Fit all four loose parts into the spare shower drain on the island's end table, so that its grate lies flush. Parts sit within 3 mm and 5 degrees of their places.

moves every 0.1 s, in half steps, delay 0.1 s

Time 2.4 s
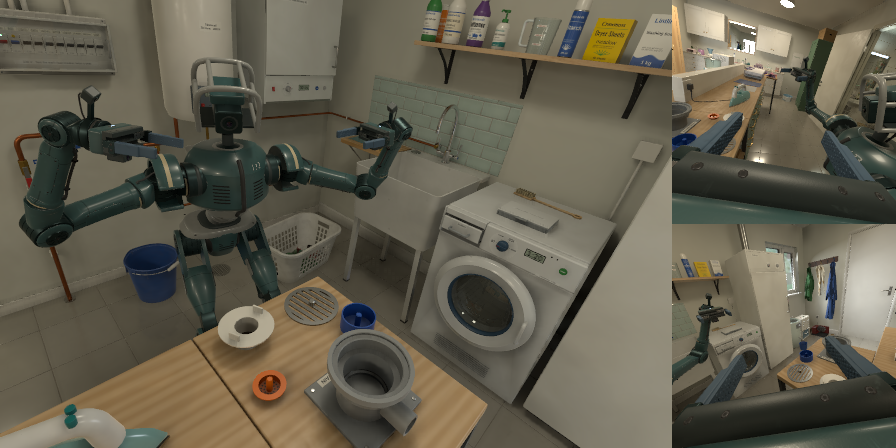C529 R419559430600507497498488401110e331622440 L516564504422507438438501578110e543627569

hold
R500496500 L500496500
R500488500e500488500 L500488500e500488500
R500476500e498474501 L500476500e500474500
R500462500e500464500 L500464500e500464500
R500454500e505456496 L500454500e501454497
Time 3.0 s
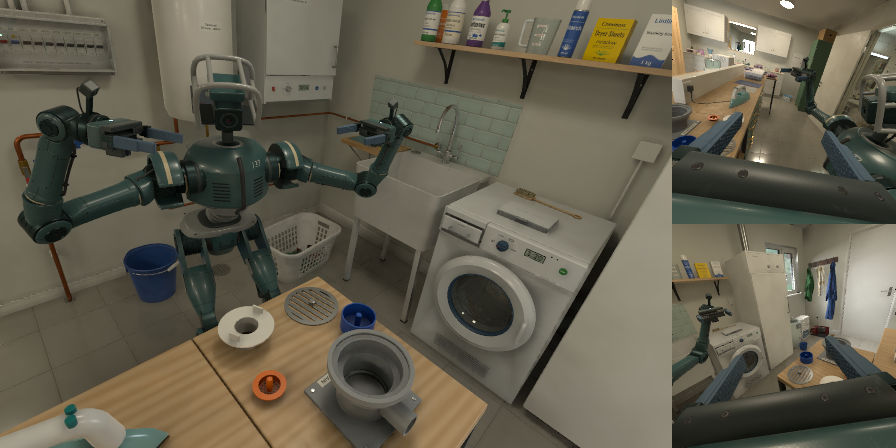C529 R419555430600507497498488401110e331620440 L516560504422507438438501578110e543624569

R500452500e507456496 L500452500e501454496
R500454500e503456497 L500454500e499456498
R500456500e498456501 L500456500e500456500
R500460500e498458501 L500458500e500458500
R500462500e500462500 L500460500e500460500
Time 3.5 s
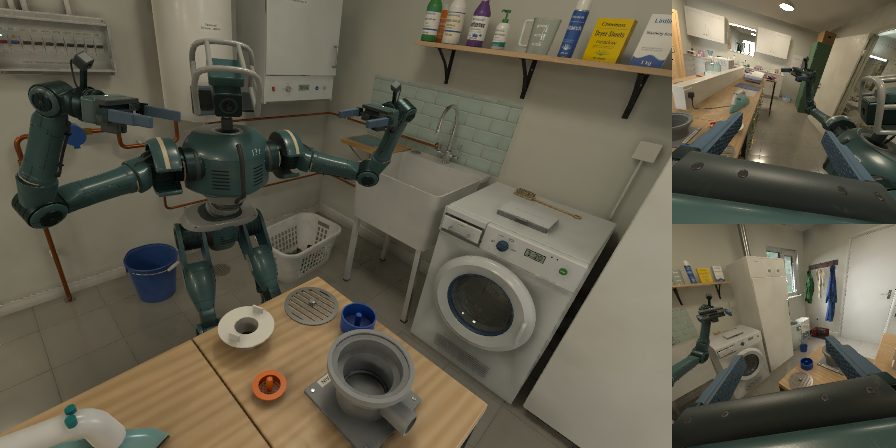C529 R420543430600507497498488401110e332608439 L516548504422507438438501578110e543613568

R500460500e500460500 L500460500e500460500
R500460500e500460500 L500462500e500462500
R500462500e498462501 L500462500e500462500
R500464500e498464501 L500464500e500464500
R500466500e500466500 L500466500e500466500
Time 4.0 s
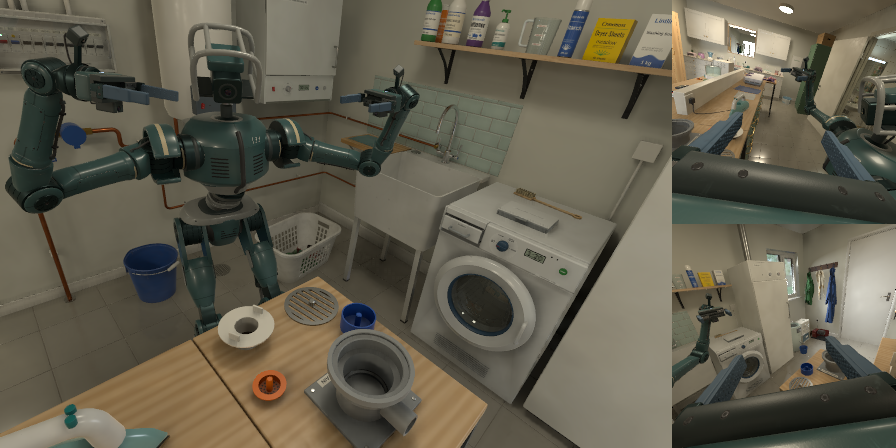C529 R420532430600507497498488401110e332596439 L516537504422507438438501578110e543600568

R500466500e500466500 L500466500e500466500
R500464500e500466500 L500466500e500466500
R500464500e500464500 L500464500e500464500
R500466500e498466501 L500466500e499466503
R500464500e498462501 L500462500e499462503
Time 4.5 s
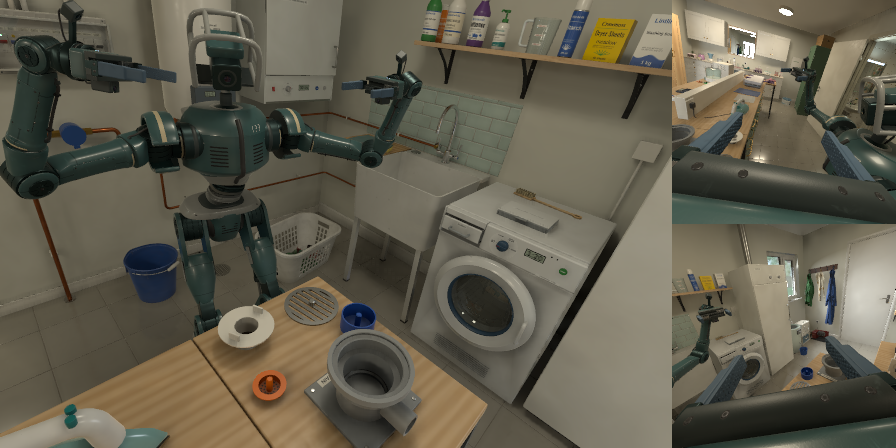C529 R419523430600507497498488401110e332587439 L516528504422507438438501578110e543591568

R500462500e497460503 L500462500e499462503
R500470500e491466505 L500470500e498468507
R500482500e493480504 L500484500
hold
hold
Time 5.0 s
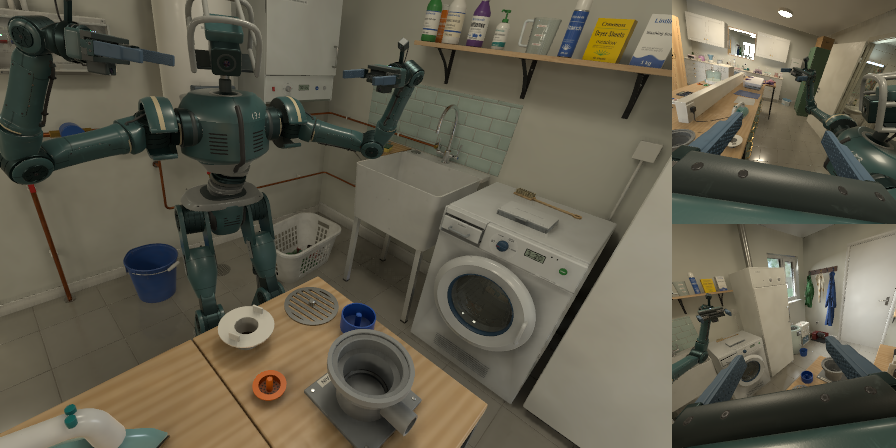C529 R419517430600507497498488401110e331580440 L516522504422507438438501578110e543585569

hold
hold
hold
R500500500 B503500501
B512499506
B527499512
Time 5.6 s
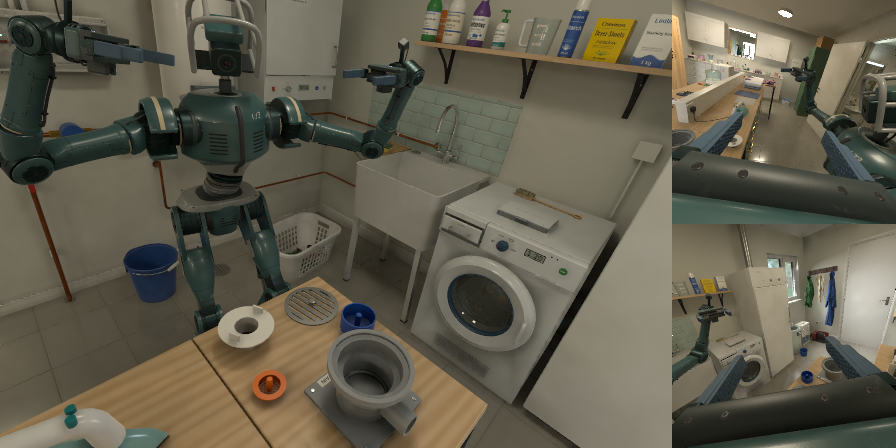C529 R420516430600507497498488401110e331580440 L516521504422507438438501578110e543585569

B541499519
B553499524
B559498527
B561498528
B559499527
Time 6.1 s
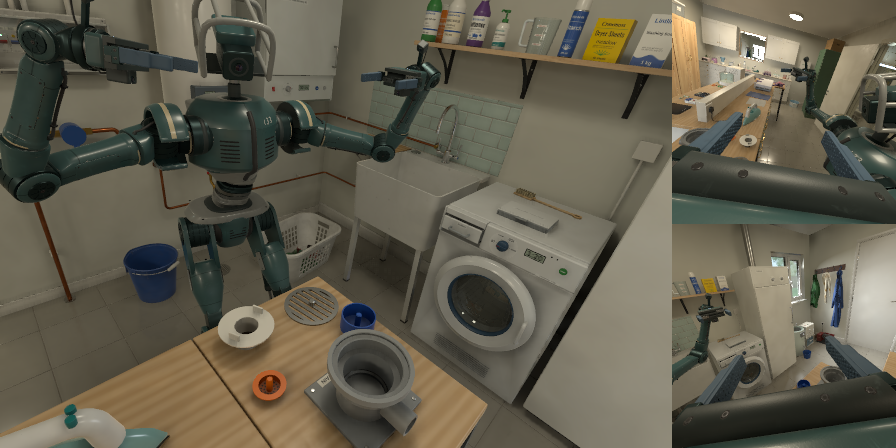C529 R440517413600507504505488401110e351580416 L532521493427507432432501574110e554585560

B552499524
B542499519
B528499513
B513499506
hold
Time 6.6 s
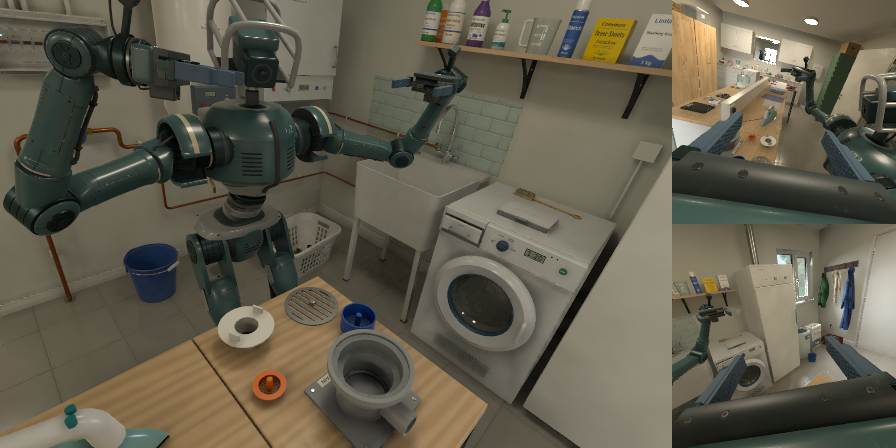C529 R466517394599507512513489402110e376580391 L551522482432507427427501568110e567585551

hold
hold
hold
hold
hold
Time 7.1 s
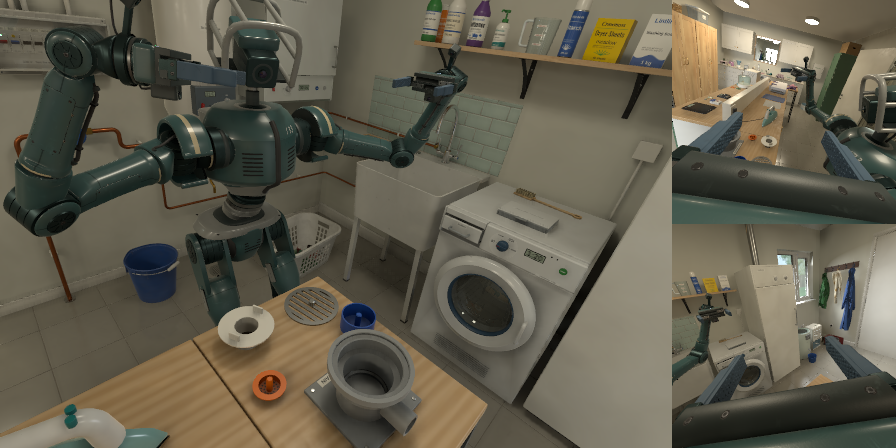C529 R466517395599507512513488402110e377580391 L550521482432507427427501568110e567585551

R507514502501502504480
R520534502503506508460
R535562503505510515500
R546584505506514523460
R553598507507516527460
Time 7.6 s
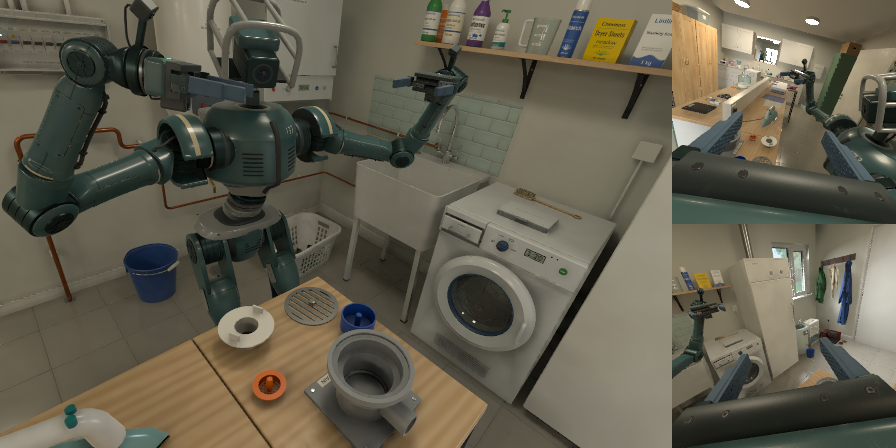C529 R470523395599512509510491401091e375581392 L550521482432507427427501568110e567585551

R556604508509516526460
R558606508509516526460
R557606506508516529500
R555606507508518529500
R556606508509518526500
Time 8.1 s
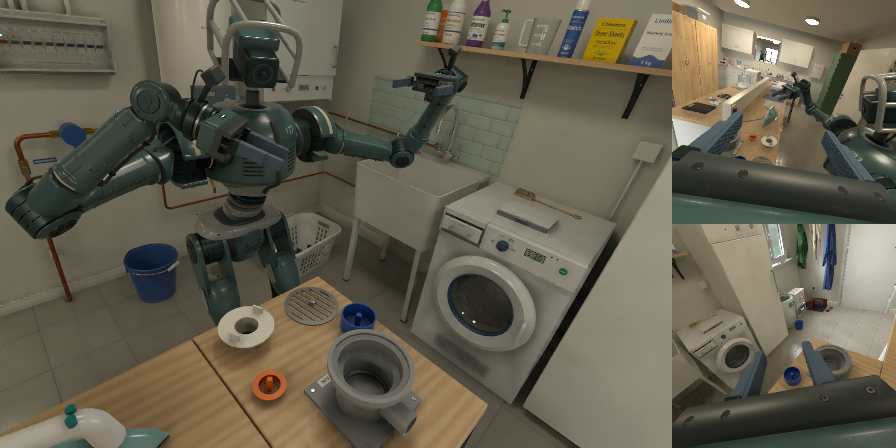C529 R486553396592538495495500400041e380582390 L550521482432507427427501568110e567585551

R554604509509518526500
R554606509508516529500
R554604509508516529500
R554606509508518529500
R554604509509518526500
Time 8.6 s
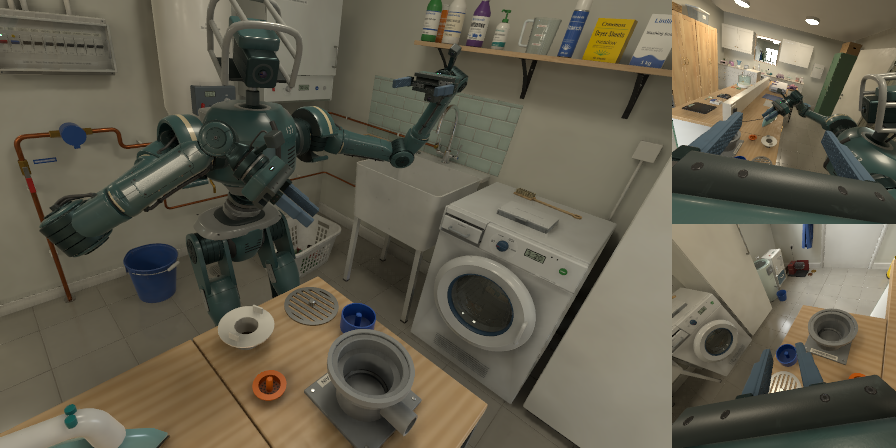C529 R500580399578560485478504402033e399588386 L550521482432507427427501568110e567585551

R554604509509518526500
R552604510508518529500
R552604510508516529500
R552604510507516527500
R549602508509518526500
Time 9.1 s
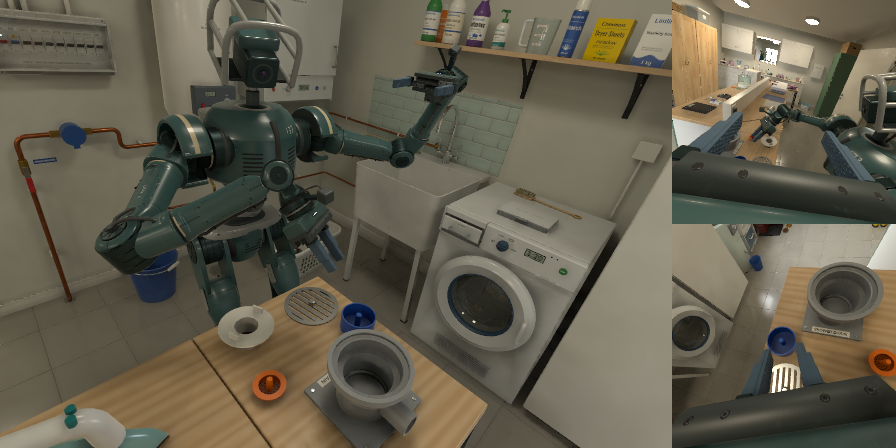C529 R513605401560577480464504407033e416594387 L550521482432507427427501568110e567585551

R545596508509518526500
R539586503508516525500
R525564500504510518500
R514538497502506512500
R506516498
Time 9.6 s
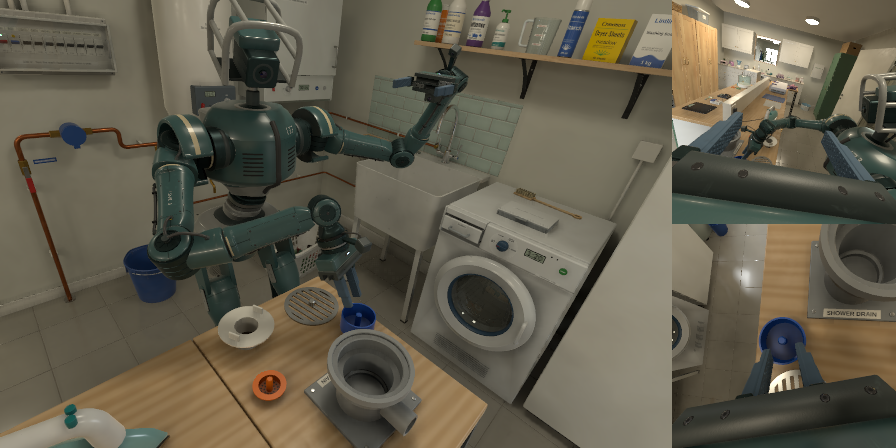C529 R525628402539590478450500413033e433600393 L550522482432507427427501568110e567585551

R502504499
hold
hold
hold
R504504499502502499500
R509510497
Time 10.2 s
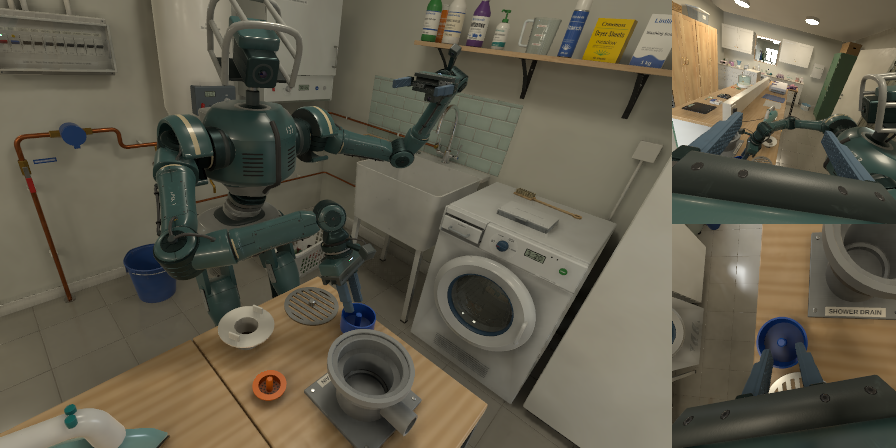C529 R525630402536591478449500414033e435600394 L550521482432507427427501568110e567585551

R515518495
R517524494
R514528493
R511526494
R507518496
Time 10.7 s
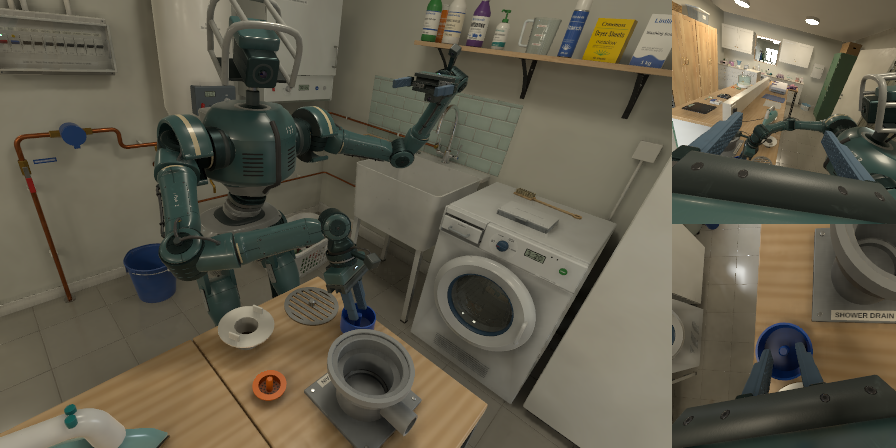C529 R529635400536591479448500414033e436602395 L550521482432507427427501568110e567585551

R504510499
R502506499
hold
hold
R500500500500500500477
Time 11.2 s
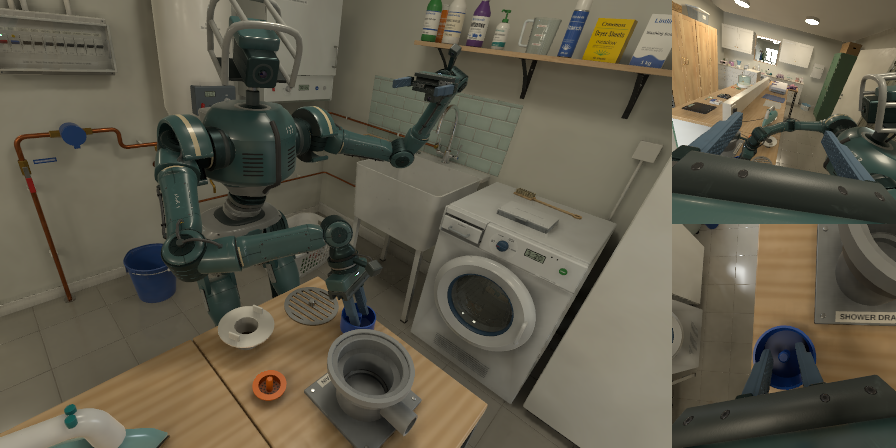C529 R530638400536591479449500414033e437603396 L550521482432507427427501568110e567585551

hold
hold
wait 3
R500498500500500500496
R500498500500500500504
hold
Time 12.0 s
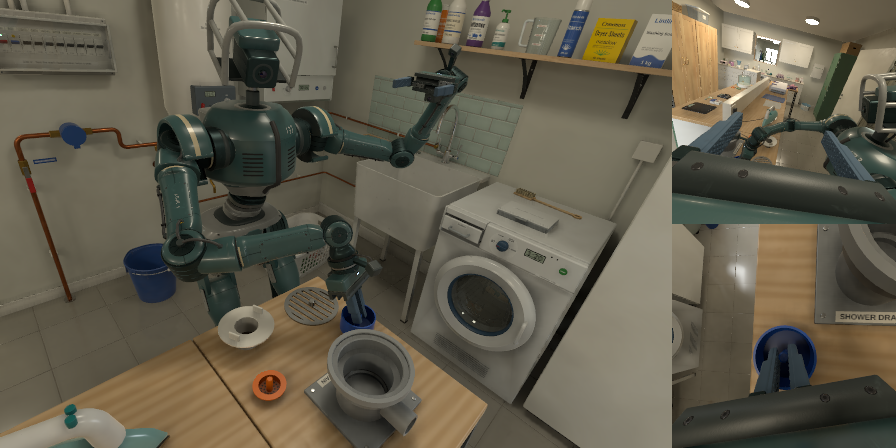C529 R530637400536591479449500414013e437603396 L550521482432507427427501568110e567585551

R500500500
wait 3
R499490498500500500505
R501476496
R502452487500502500500
R501432478500504500500
R501416466500504500500
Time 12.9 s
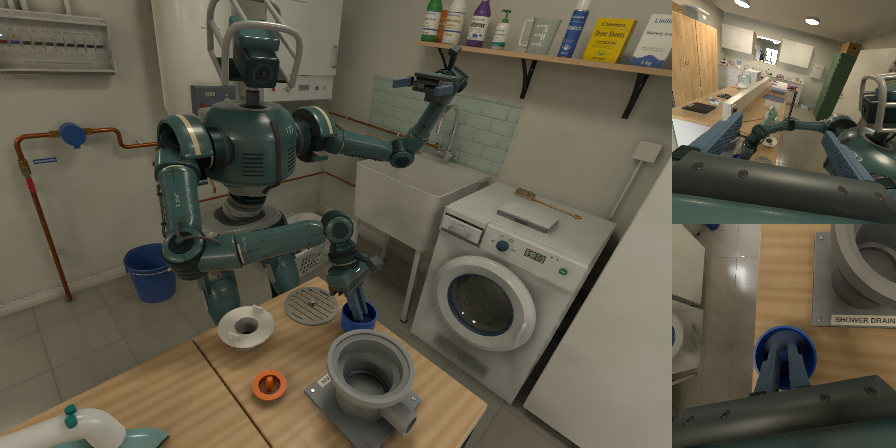C529 R530631398536591478448500415013e438599394 L550521482432507427427501568110e567585551

R500410458500504500500
R501410449500506500500
R502420444500506500500
R502446432500506500500
R501472417500506500500
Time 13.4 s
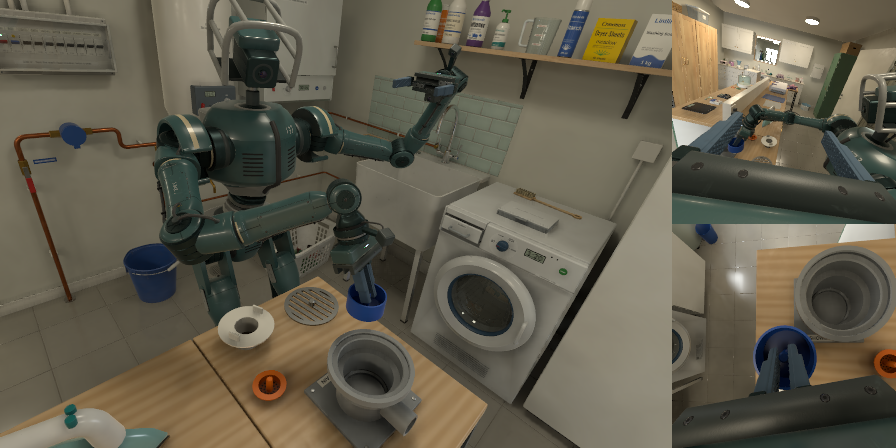C529 R530611387535591477444500417013e440588392 L550521482432507427427501568110e567585551

R500494403500506500500
R501504398500506500500
R501514404500506500500
R501518417497506499500
R500518443497504499500
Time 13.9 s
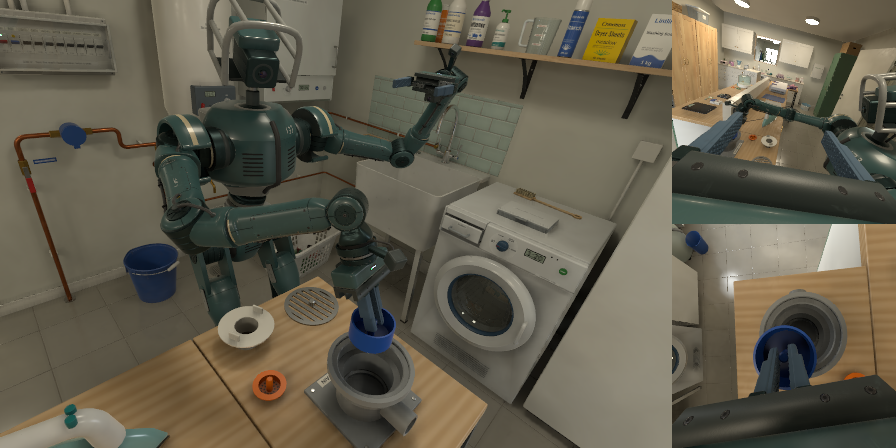C529 R530609361533591476440501420013e442582392 L550521482432507427427501568110e567585551

R500516468
R501510489500502500500
hold
hold
R500500500
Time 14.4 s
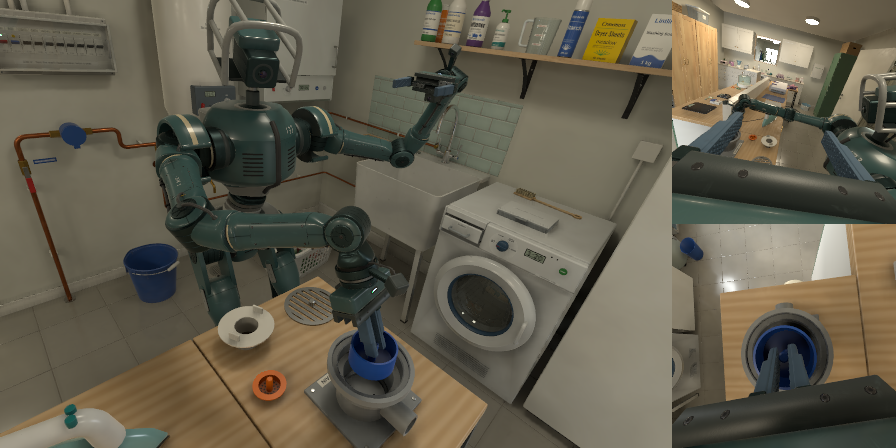C529 R530611355533591475438501421013e443582393 L550521482432507427427501568110e567585551

hold
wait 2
R501508502
R501520502
R501538502
R501552502498498501500
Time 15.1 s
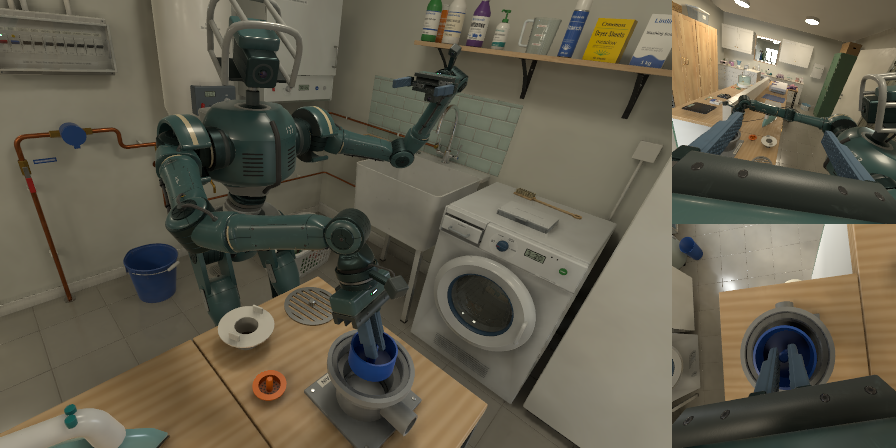C529 R530613355533591475438501421013e443583393 L550521482432507427427501568110e567585551

R499562503
R499564503
R499558503
R500548500
R500534500
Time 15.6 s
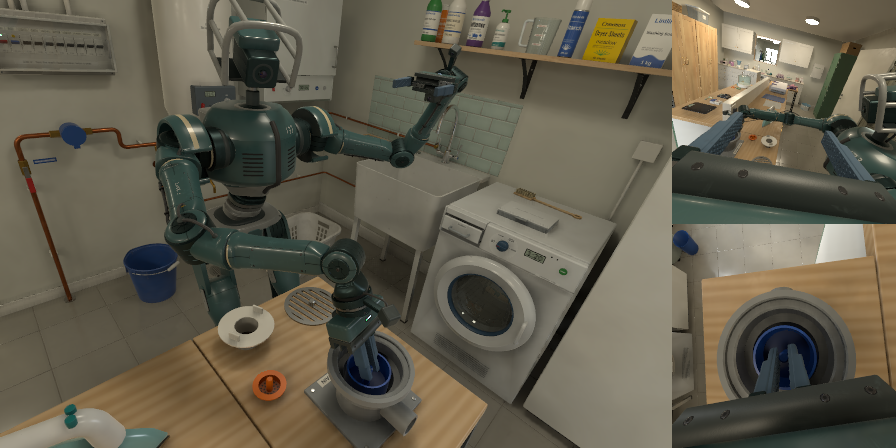C529 R531629356533591475439500421013e441592394 L550521482432507427427501568110e567585551

R501524502
R500514500
R500508500
R498506501
hold
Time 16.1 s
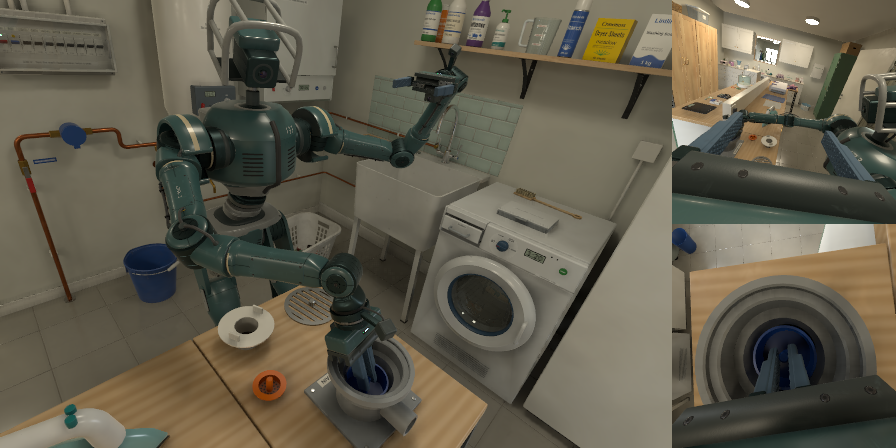C529 R531634356533591475439500421013e441593394 L550521482432507427427501568110e567585551

hold
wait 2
R500500500500500500513
hold
hold
R500500500
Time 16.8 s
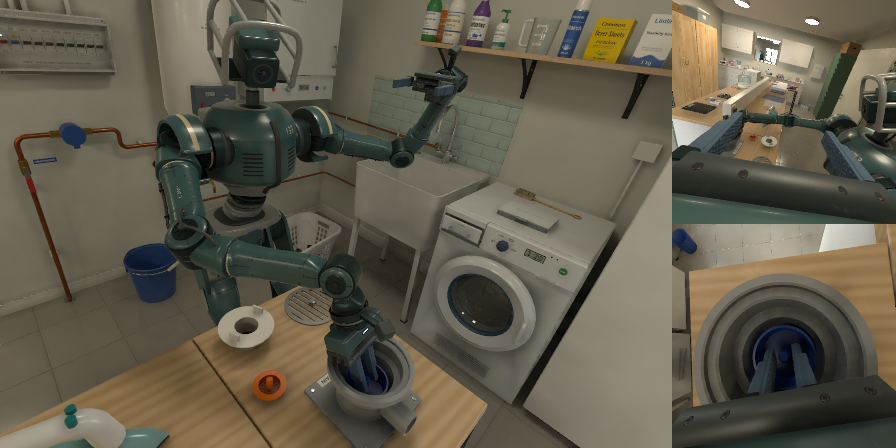C529 R531634356533591475439500421026e441594394 L550521482432507427427501568110e567585551

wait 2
R500492500
R500480500
R500456500
R500436500
R491424505
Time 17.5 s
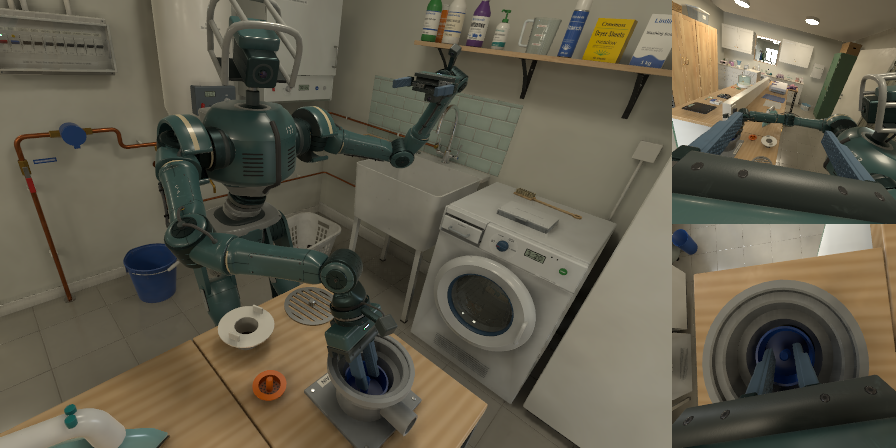C529 R531630356533591475439500421026e441592393 L550521482432507427427501568110e567585551

R477428512499498498500
R451444523499494496500
R426464532497492497518
R412482541496490495500
R407490544498488494538
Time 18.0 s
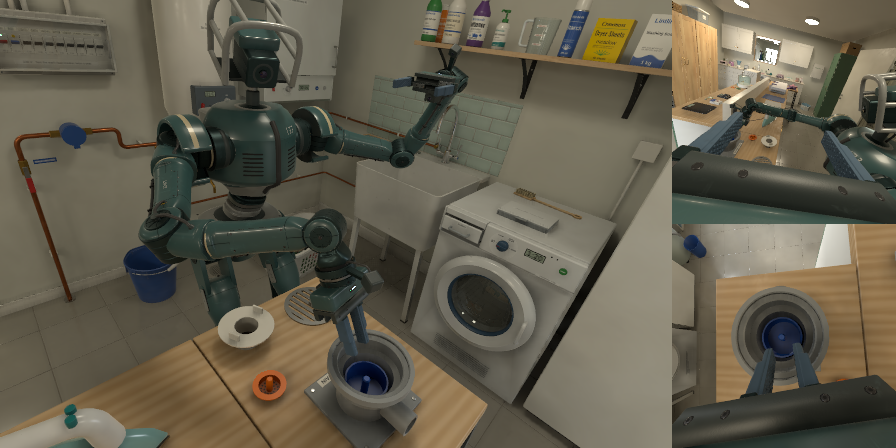C529 R519614361537589474442500418031e424589387 L550521482432507427427501568110e567585551

R404498546498488494500
R404504546498490494540
R404510548498490494500
R404512548498488494540
R404512546498488494533
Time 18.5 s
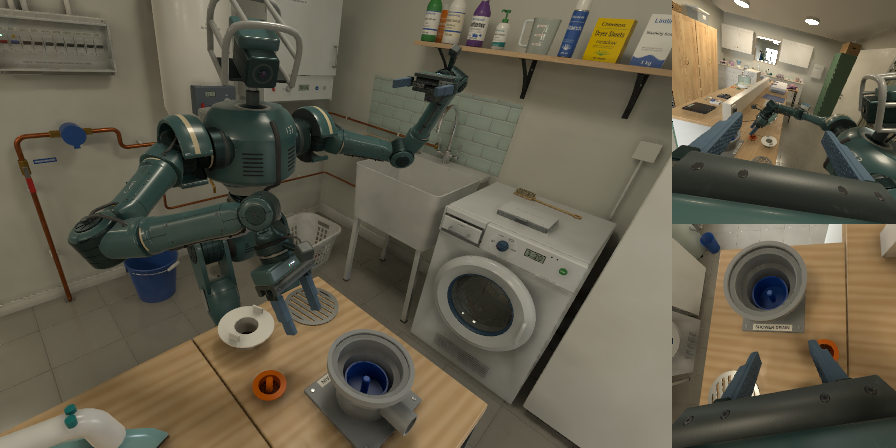C529 R496614372544586475449500414071e400591386 L550521482432507427427501568110e567585551

R402512546496488495528
R404512546496488495500
R407514544498490494500
R426518536498490494500
R448522526498490494500
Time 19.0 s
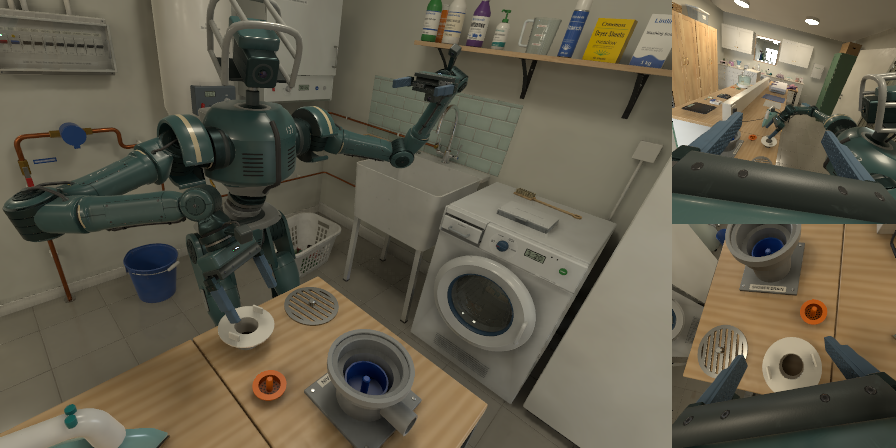C529 R471617383551583477458500409108e369584396 L550521482432507427427501568110e567585551

R477524512499492496500
R497520503499494498500
R504512499
R502504499
hold
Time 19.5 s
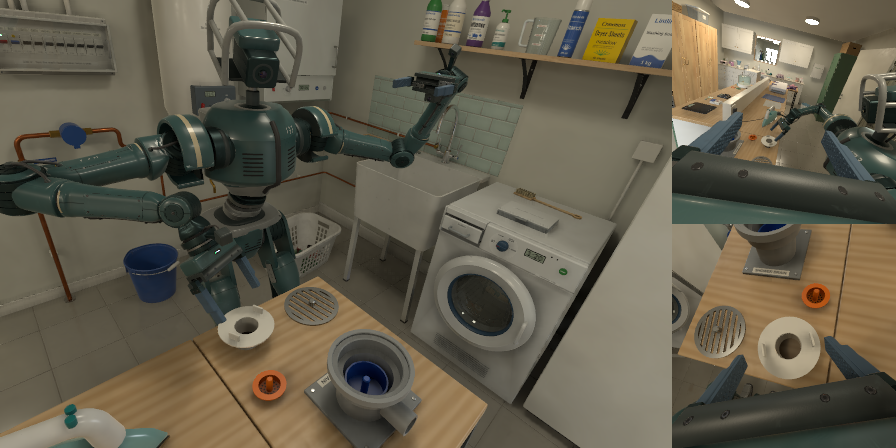C529 R465622387555581479464500407108e359577401 L550521482432507427427501568110e567585551

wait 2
R501506497
R504516494
R509526490499500498500
R515532488
R518532492
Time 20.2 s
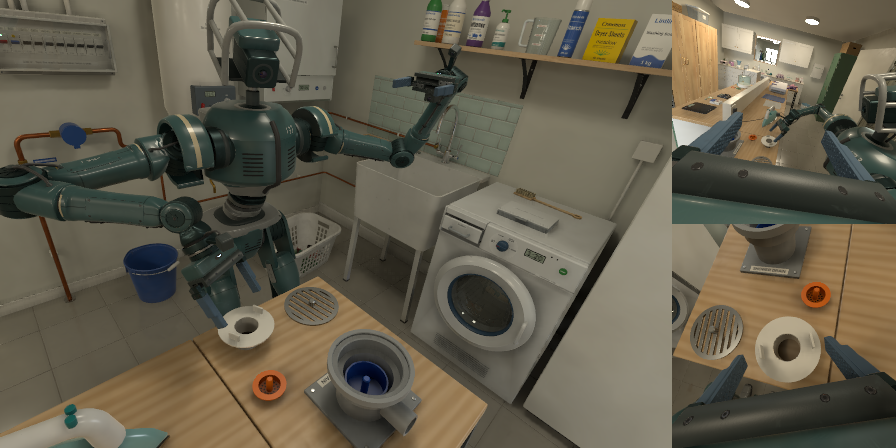C529 R466625386555581479464500407108e360579401 L550521482432507427427501568110e567585551

R517528494
R513520495
R507512496
hold
hold
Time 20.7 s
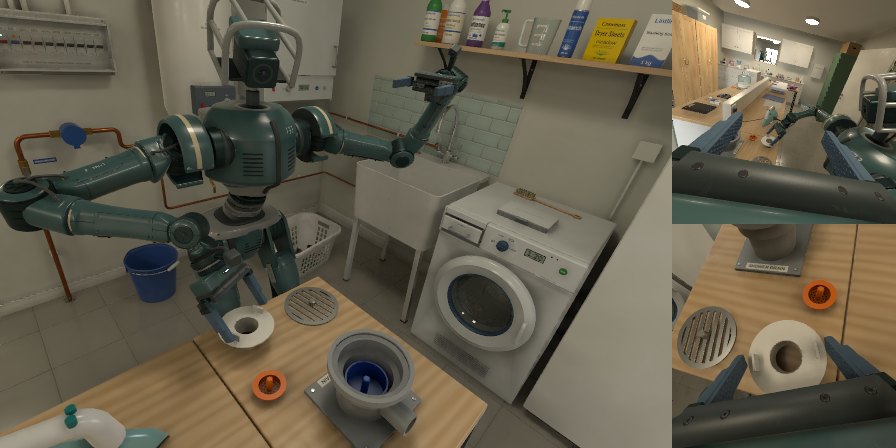C529 R470632384555581479464500407108e364584399 L550521482432507427427501568110e567585551

R500500500500500500460
R500500500500500500460
R500500500500500500460
R500500500500500500460
R500500500500500500490
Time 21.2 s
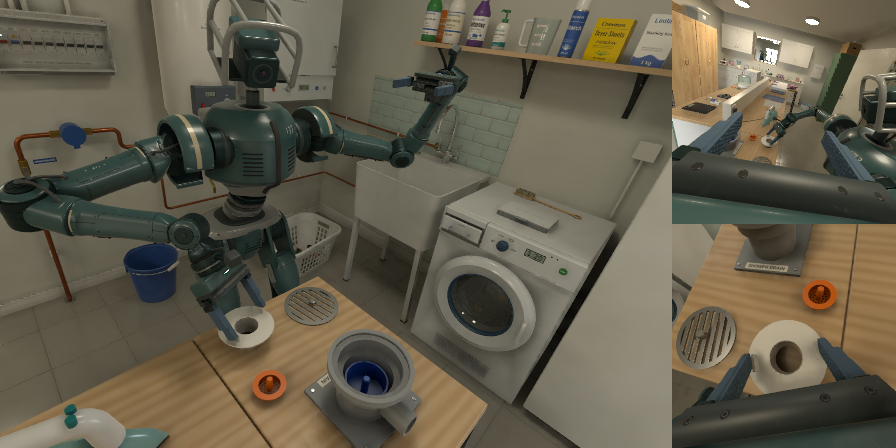C529 R470632384555581479464500407090e364584399 L550521482432507427427501568110e567585551

R500500500500500500490
R500500500500500500490
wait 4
R502490499
R506478498
R520458491500504500500
R538444483500508500500
R559436474500512500500
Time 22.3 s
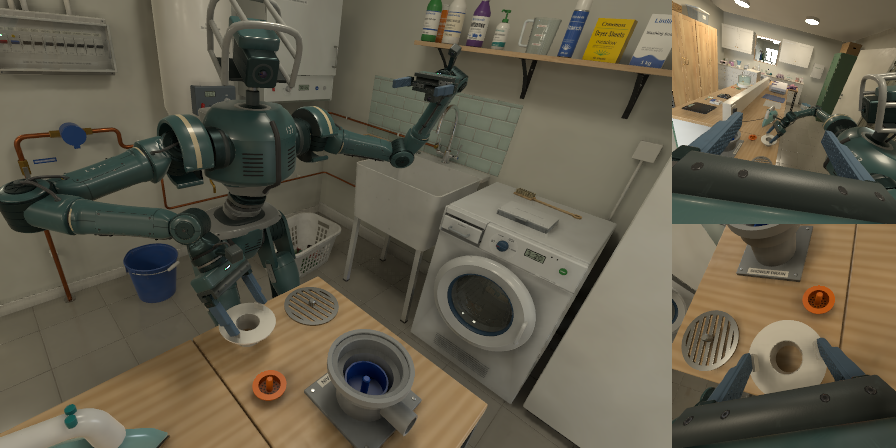C529 R472626383555581478462500407089e368586396 L550521482432507427427501568110e567585551

R573434467500514500500
R578434463500514500500
R578434463500516500500
R580436462500516500500
R582444461500516500500
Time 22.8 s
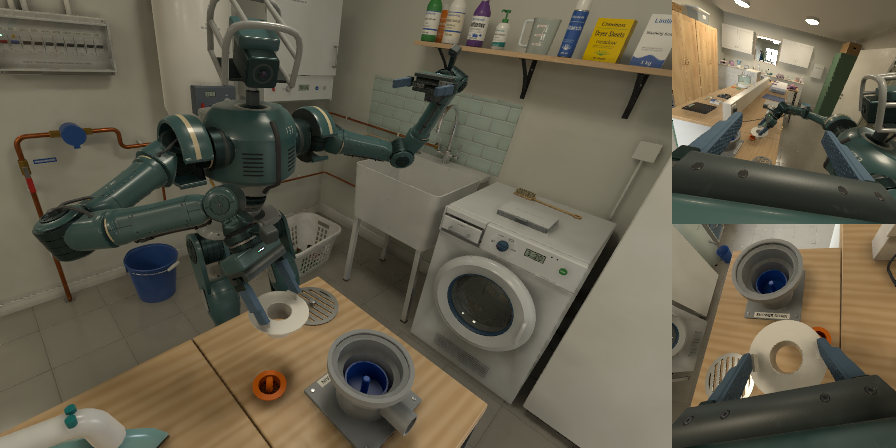C529 R489610375552581472452500412089e389591388 L550521482432507427427501568110e567585551

R585460458499516498500
R589480457499516498500
R595498455500516500500
R596510454498514501500
R593518456497514499500
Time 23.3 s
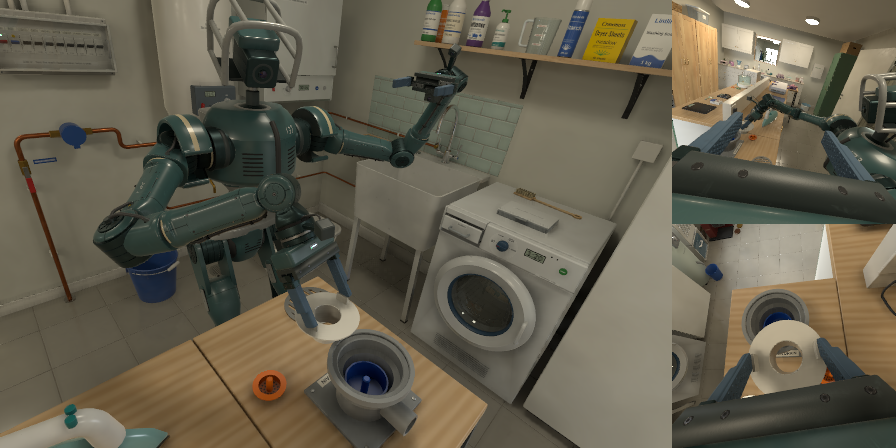C529 R512601364547581466440501420089e417589386 L550521482432507427427501568110e567585551

R584524461497516499500
R560536471499516498500
R534548482499514498500
R513546489499510498500
R502534495500506500500
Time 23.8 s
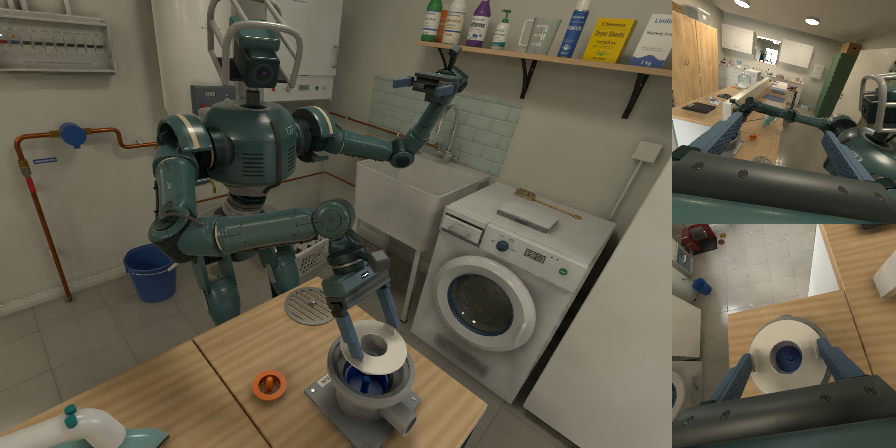C529 R531608356542581459430500429089e436588391 L550522482432507427427501568110e567585551

R499518498
hold
hold
R498500501
hold
hold
